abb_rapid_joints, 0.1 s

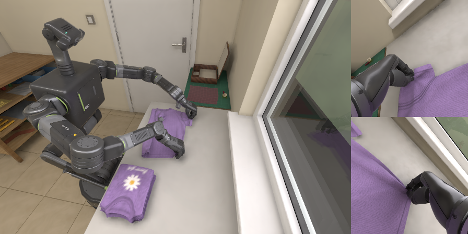R joints 98 29 -111 92 -128 53 -106, 589 -98 16, 1 0 -100, 99 13 1, 0, tips 14 50 120, 22 56 126, 2 55 126, -12 49 122, -27 51 109. L joints 75 36 -74 83 41 -68 58, 639 203 16, 1 0 -100, -99 -14 -1, 0, tips 14 -41 125, 22 -51 126, 4 -50 126, -12 -47 122, -28 -49 109. Torso joints 220. Base. Camera 666 -626 749, -12 74 -66, 99 16 1
T_ROB_R: MoveAbsJ [98.2,29.5,-111.2,92.4,-128.0,53.3,-105.7], vmax, fine, tool0;
T_ROB_R: g_MoveTo 0.0;
T_ROB_R: Set_thumb [14.4,49.7,120.2];
T_ROB_R: Set_index [22.3,55.9,125.8];
T_ROB_R: Set_middle [2.2,54.8,125.5];
T_ROB_R: Set_ring [-12.2,48.9,121.7];
T_ROB_R: Set_little [-27.2,50.7,109.3];
T_ROB_L: MoveAbsJ [74.6,36.1,-74.4,82.7,41.0,-67.9,58.2], vmax, fine, tool0;
T_ROB_L: g_MoveTo 0.0;
T_ROB_L: Set_thumb [14.0,-41.2,124.6];
T_ROB_L: Set_index [22.1,-51.1,125.9];
T_ROB_L: Set_middle [4.4,-49.8,125.6];
T_ROB_L: Set_ring [-12.5,-47.0,122.0];
T_ROB_L: Set_little [-27.7,-48.7,109.3];
Set_torso [219.7];
Set_base [0.0,0.0,0.0];

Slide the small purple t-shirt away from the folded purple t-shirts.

T_ROB_R: MoveAbsJ [98.0,29.4,-111.3,92.2,-127.9,53.2,-105.8], vmax, fine, tool0;
T_ROB_R: Set_thumb [21.2,80.4,99.9];
T_ROB_R: Set_index [19.0,30.9,113.4];
T_ROB_R: Set_middle [4.4,42.3,118.8];
T_ROB_R: Set_ring [-12.2,49.4,121.7];
T_ROB_R: Set_little [-27.1,50.7,109.3];
T_ROB_L: MoveAbsJ [74.4,36.0,-74.5,82.4,40.9,-67.9,58.2], vmax, fine, tool0;
T_ROB_L: Set_thumb [21.5,-86.2,95.7];
T_ROB_L: Set_index [17.7,-24.3,112.1];
T_ROB_L: Set_middle [4.9,-35.8,117.5];
T_ROB_L: Set_ring [-12.5,-47.4,121.9];
T_ROB_L: Set_little [-28.0,-48.7,109.2];
Set_base [0.0,0.1,0.0];
